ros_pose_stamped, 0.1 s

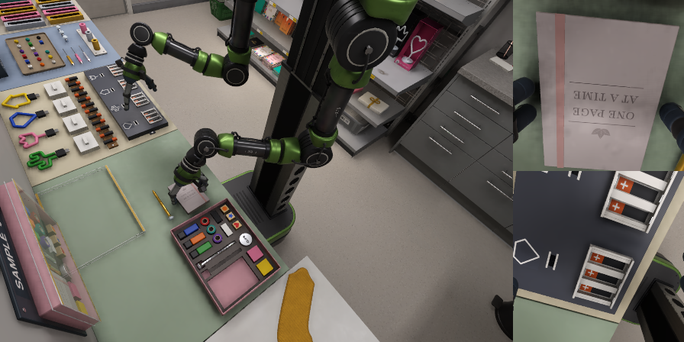R 422 -360 958, 0 0 -100, -87 -50 0, 126, tips 0 -75 146, 12 74 147, -12 74 147. L 424 79 871, 0 0 -100, 99 15 0, 100, tips 0 59 146, 12 -58 147, -12 -58 147. Base. Camera 612 554 1730, -43 -41 -80, -83 54 16
right_pose: {position: {x: 0.4217, y: -0.3603, z: 0.9580}, orientation: {x: 0.866, y: -0.500, z: -0.001, w: 0.001}}
right_gripper: {position: 0.1261}
right_thumb: {thumb_x: 0.0000, thumb_y: -0.0750, thumb_z: 0.1455}
right_index: {index_x: 0.0115, index_y: 0.0737, index_z: 0.1467}
right_middle: {middle_x: -0.0115, middle_y: 0.0737, middle_z: 0.1467}
left_pose: {position: {x: 0.4236, y: 0.0788, z: 0.8708}, orientation: {x: 0.654, y: 0.757, z: -0.001, w: 0.000}}
left_gripper: {position: 0.0995}
left_thumb: {thumb_x: 0.0000, thumb_y: 0.0588, thumb_z: 0.1458}
left_index: {index_x: 0.0115, index_y: -0.0578, index_z: 0.1469}
left_middle: {middle_x: -0.0115, middle_y: -0.0579, middle_z: 0.1468}
base: {forward: 0.0000, left: 0.0000, turn_left: 0.000}

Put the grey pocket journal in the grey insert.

right_pose: {position: {x: 0.4220, y: -0.3602, z: 0.9578}, orientation: {x: 0.866, y: -0.500, z: -0.001, w: 0.001}}
right_thumb: {thumb_x: 0.0000, thumb_y: -0.0748, thumb_z: 0.1456}
right_index: {index_x: 0.0115, index_y: 0.0736, index_z: 0.1468}
right_middle: {middle_x: -0.0115, middle_y: 0.0736, middle_z: 0.1468}
left_pose: {position: {x: 0.4238, y: 0.0788, z: 0.8706}, orientation: {x: 0.654, y: 0.757, z: -0.001, w: 0.001}}
left_gripper: {position: 0.0952}
left_thumb: {thumb_x: 0.0000, thumb_y: 0.0558, thumb_z: 0.1458}
left_index: {index_x: 0.0115, index_y: -0.0548, index_z: 0.1469}
left_middle: {middle_x: -0.0115, middle_y: -0.0539, middle_z: 0.1468}
